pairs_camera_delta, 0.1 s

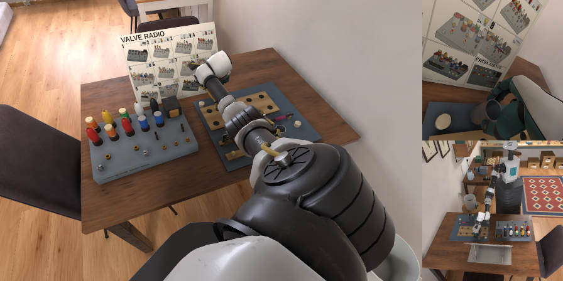R 23 -234 938, -2 59 80, 10 -80 59, 34, tips 15 22 124, 24 70 125, 6 70 125, -10 40 62, -21 39 56. Base. Head -49 53. Camera 698, 2 -59 -81

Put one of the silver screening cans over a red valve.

position x=-25 y=-4 z=-34 rotation rx=+0.3 ry=-3.0 rz=-4.1 grip=-15 thumb thumb_x=+0 thumb_y=+11 thumb_z=-2 index index_x=+0 index_y=-4 index_z=-1 middle middle_x=+0 middle_y=-6 middle_z=-2 ring ring_x=+0 ring_y=+0 ring_z=-2 little little_x=+0 little_y=+0 little_z=-2 | base forward=+0 left=+0 turn_left=+0.0 | head pan=+0.0 tilt=-0.1
